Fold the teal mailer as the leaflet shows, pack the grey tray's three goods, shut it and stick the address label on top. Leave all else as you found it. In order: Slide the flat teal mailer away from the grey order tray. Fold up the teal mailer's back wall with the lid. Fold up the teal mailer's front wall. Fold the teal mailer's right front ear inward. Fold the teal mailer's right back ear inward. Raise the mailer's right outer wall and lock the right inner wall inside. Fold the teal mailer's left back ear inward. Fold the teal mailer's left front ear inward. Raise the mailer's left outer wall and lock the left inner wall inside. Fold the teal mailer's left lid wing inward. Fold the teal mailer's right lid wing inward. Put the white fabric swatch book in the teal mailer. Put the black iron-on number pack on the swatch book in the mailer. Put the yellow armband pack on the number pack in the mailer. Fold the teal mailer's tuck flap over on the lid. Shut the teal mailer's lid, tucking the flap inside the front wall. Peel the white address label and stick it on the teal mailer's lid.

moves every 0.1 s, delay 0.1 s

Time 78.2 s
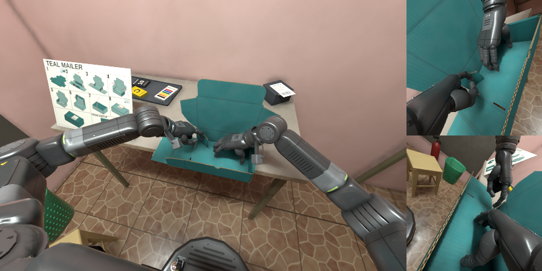C549 R527635338501600501407500538089t515495624i521599626m504600625r488599621l472599605e599600273 L487627349500600501428501431000t533422595i530388617m505460564r490463559l478463554e396582303 E514546

L514499507500489501500
L510500506500492500500i500500501
L506500504500495500500i500499501
L504501504500497500500i500498501e504499504
Rm501490502e499497503 L498501501500503501500
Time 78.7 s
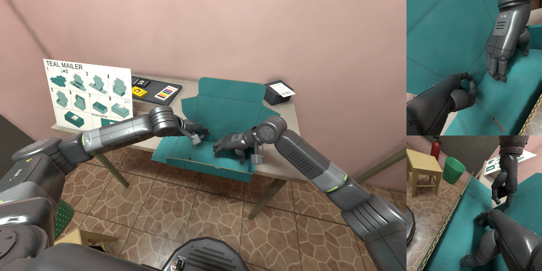C549 R527635338501600501407500538089t515495624i521599626m504599625r488599621l472599605e599600273 L493626351500600500441500419000t533422595i529392620m505460564r490463559l478463554e404586307 E514546

L489501495500511501500i499498500
L481501492500516500500i499497500
L479501493500516499500i499498500
L480501496501513499500i499497500
L482501498501512499500
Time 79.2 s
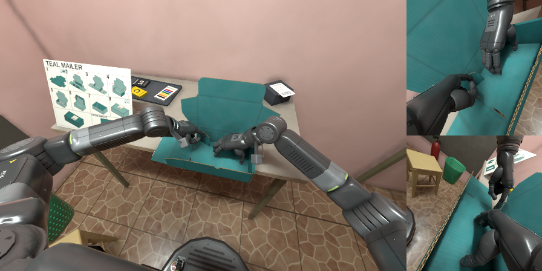C549 R527635338501600501407500538089t515495624i521599626m504599625r488599621l472599605e599599273 L488627349500600501429501430000t533422595i529390621m505460564r490463559l478463554e397581303 E514546

Rm500490502 L482501500501512498500i500498499
L481502503501512497500i500501500
L480502506502512496500i501502500
L480502507502512496500
L474501508502514496500
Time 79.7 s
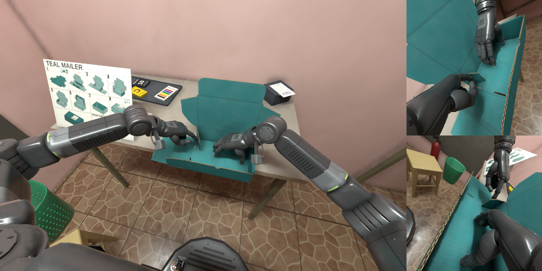C549 R527635338501600501407500538089t515495624i521599626m504599625r488599621l472599605e599599273 L479628349504600503417505445000t533422595i528389621m505460564r490463559l478463554e389576297 E514546

L465500509502517496500
L458498511502519496500
L456496511502520495500
L460496504501519496500
L465497492501518498500
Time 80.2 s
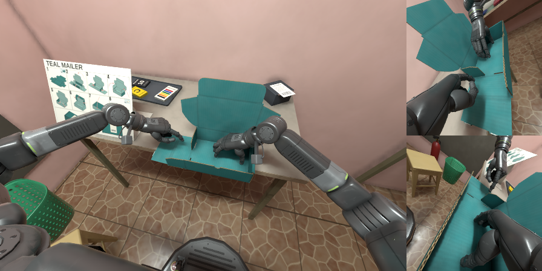C549 R527635338501600501407500538089t515495624i521599626m504599625r488599621l472599605e600599273 L462628354512599504406513469000t533422595i529390621m505460564r490463559l478463554e382572290 E514546

L476498488500514500500
L488498492
hold
Rm500489503
hold
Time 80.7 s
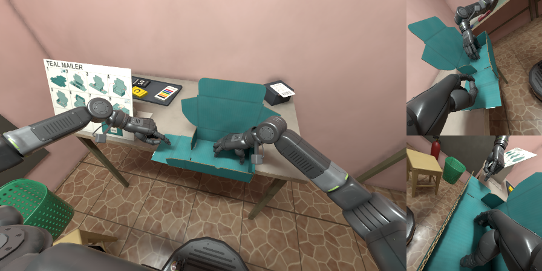C549 R527635338501600501407500538089t515495624i521599626m504599625r488599621l472599605e600599273 L452627351515599502402515487000t533422595i529390621m505460564r490463559l478463554e380569286 E514546

hold
hold
Rm500489502 L502501501
hold
hold
R505514496
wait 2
L492499485500505502500
L485499469500510504500
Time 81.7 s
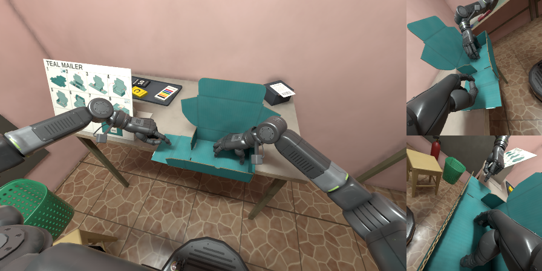C549 R527635338501600501407500538089t515495624i521599626m504599625r488599621l472599605e600599273 L452627351515599502402515487000t533422595i529390621m505460564r490463559l478463554e380570287 E514546

L486500459500513505500
L498502460500512505500
L518503464499509503500
L533504471499506501500
Rm501489502 L529503493499504500500
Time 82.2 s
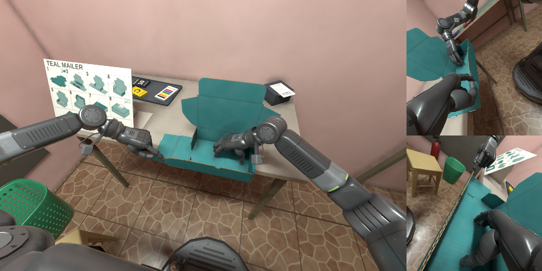C549 R527635338501600501407500538089t515495624i521599626m503599625r488599621l472599605e600599273 L449628335509600501400509503000t533422595i529390621m505460564r490463559l478463554e376564280 E514546

L516501516500503500500
L510499533500504500500e517518525
L515498537500507500500e523519532
L524498533500508500500
R505514497496500495500 L530498527500509500500i498500500
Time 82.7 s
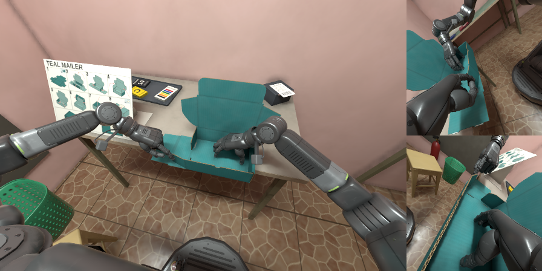C549 R527635338501600501407500538089t515495624i521599626m504599625r488599621l472599605e600599273 L459628340509600499401509511000t533422595i530390621m505460564r490463559l478463554e382571289 E514546

L533499518500508501500i498500500
L533499512500508501500
Rm501489502 L532500504500507500500
L530500498500507500500i499499500
L527500493500507500500
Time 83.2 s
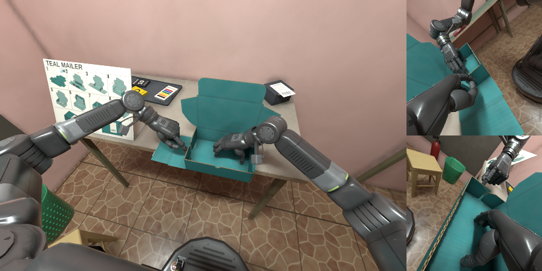C549 R527635338501600501407500538089t515495624i521599626m504599625r488599621l472599605e600599273 L473628348508600498403508525000t533422595i529391622m505460564r490463559l478463554e395579302 E514546

Rm500489502 L524499489500506500500
L519500484500505500500i500498499
L515500482500504500500
L510501482i500497499
L506500484i501497499
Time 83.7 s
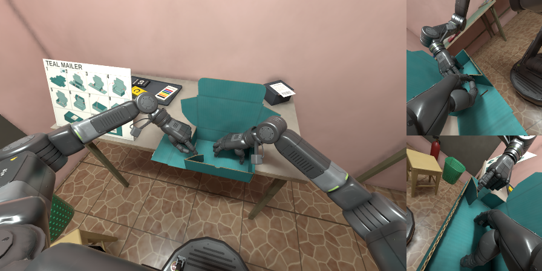C549 R527635338500600501407500538089t515495624i521599626m504599625r488599621l472599605e599599273 L482628342508600497406508534000t533422595i528391622m505460564r490463559l478463554e399581305 E514546

Rm500489502 L503500487i501498499
L501500491
L501500494
L501500498i501499500
L500499508i502499500
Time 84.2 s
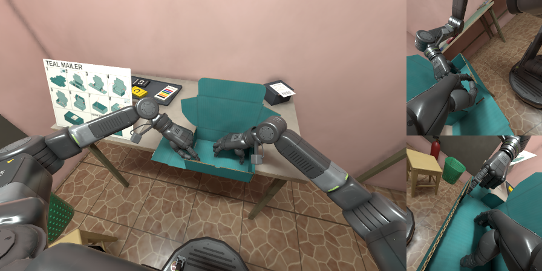C549 R527635338501600501407500538088t515495624i521599626m504599625r488599621l472599605e600599273 L484628337508600497406509534000t533422595i528389621m505460564r490463559l478463554e398581304 E514546

L497499518e506497507
Rm500489502 L491498525500498500500i502500500
L483499525500495500500
L474499520500492500500
L468498514501491500500i500501500
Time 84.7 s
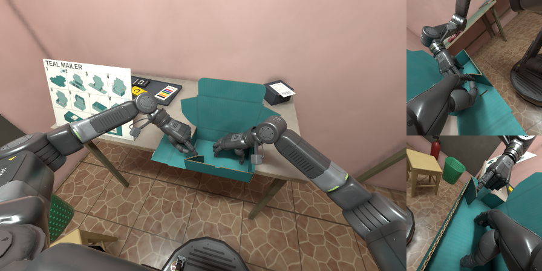C549 R526635338500600501407500538089t515495624i521599626m504599625r488599621l472599605e599599273 L480628344508600497406509532000t533422595i530389621m505460564r490463559l478463554e399580305 E514546

L464496505500488498500i499501500
L462493498500485495500
Rm500490502 L461492494499484493500
L461491493500484492500
L462491493499484492500
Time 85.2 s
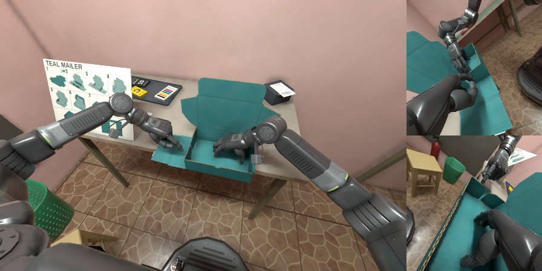C549 R527635338501600501407500538088t515495624i521599626m504598625r488599621l472599605e600599273 L464626347514599499402514512000t533422595i529390621m505460564r490463559l478463554e386575294 E514546

L465492493499484493500
Rm500490503 L477494495499489495500
L491497498
hold
hold
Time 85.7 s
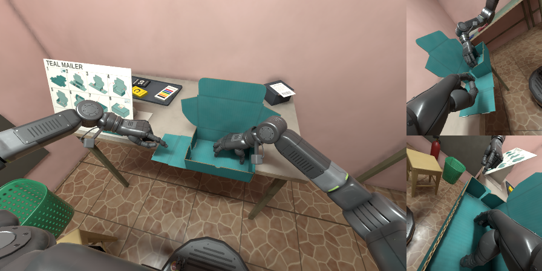C549 R527635338501600501407500538089t515495624i521599626m504599625r488599621l472599605e600599274 L451623345524597502403524492000t533422595i529390621m505460564r490463559l478463554e377566281 E514546

hold
Lt500502502m500500501
Lt498516516i497501501m500502512r500502504l500500501
Rm500490502 Lt494543530i495503503m500490541r499501528l502505512
Lt487569528i493505503m499459557r497474557l500494540
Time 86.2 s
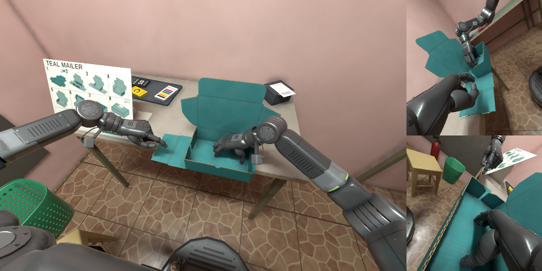C549 R527635338501600501407500538089t515495624i521599626m504599625r488599621l472599605e600599273 L451623344524597502403524492000t532430604i527390622m505462571r491464561l478463555e377566281 E514546

Lt486572514i495504502m499435547r497438557l495460553
Lt487552500m499444521r498436534l491429534
Lt493527496l496443510
Lm500489499r500482498l496469493
Lt499504499r500490498l500490495
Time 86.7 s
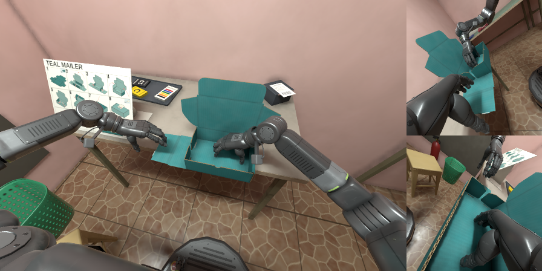C549 R527635338501600501407500538089t515495624i521599626m504599625r488599621l472599605e600599273 L451623344524597502403524492096t516510624i521394624m504397625r488402623l472402606e377566281 E514546

Lm500498500r500493499
hold
Le500504498
Le501509498
Rm500490501 Le501514496
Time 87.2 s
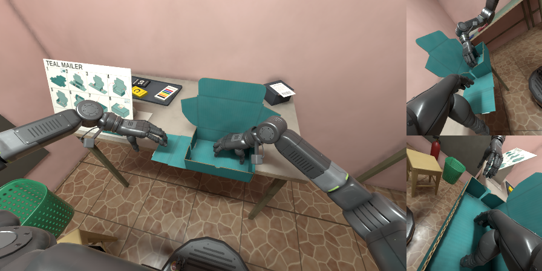C549 R527635338501600501407500538089t515495624i521599626m504599625r488599621l472599605e600599273 L451623344524597502403524492096t515512623i521394624m504394625r488393621l472398604e377567281 E514546

Le502516496
Le503518496
Le504520495
Le505523495
Rm501490503 Le506525494
